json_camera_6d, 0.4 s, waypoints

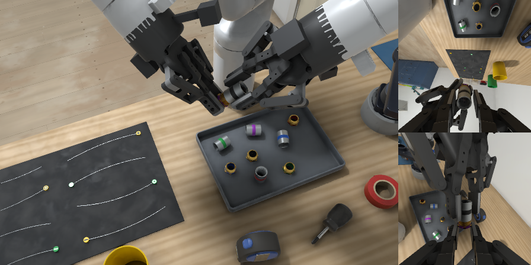R 18 -56 554, 65 68 35, -22 60 -77, 21. L 65 -65 532, -73 42 54, 25 90 -37, 32. Camera 664, -2 -52 -85
{"right": {"position": [0.018, -0.056, 0.554], "rotation": [0.732, -0.421, -0.536, -0.216, 0.602, -0.769], "gripper": 0.021}, "left": {"position": [0.065, -0.065, 0.532], "rotation": [0.635, 0.137, 0.760, 0.247, 0.896, -0.369], "gripper": 0.032}}

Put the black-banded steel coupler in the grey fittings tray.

{"right": {"position": [0.018, -0.056, 0.553], "rotation": [0.731, -0.419, -0.539, -0.223, 0.599, -0.769], "gripper": 0.000}, "left": {"position": [0.065, -0.066, 0.532], "rotation": [0.635, 0.133, 0.761, 0.249, 0.897, -0.364], "gripper": 0.000}}
